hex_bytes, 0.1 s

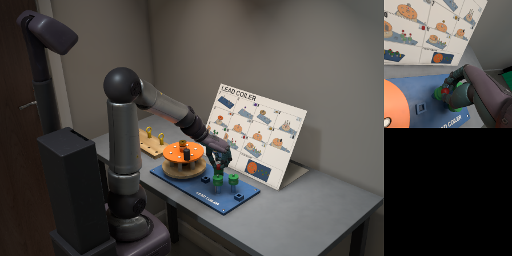R 55 839 1410, 0 100 1, 100 -1 5, 9, tips 14 35 125, 24 58 125, 6 59 125, -9 40 62, -20 39 56. Base. Camera 1733, -2 44 90, 100 5 0

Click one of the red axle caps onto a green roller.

80580E7F4800800800FFF8008008008008008008008008007F48007EA800800800800800800
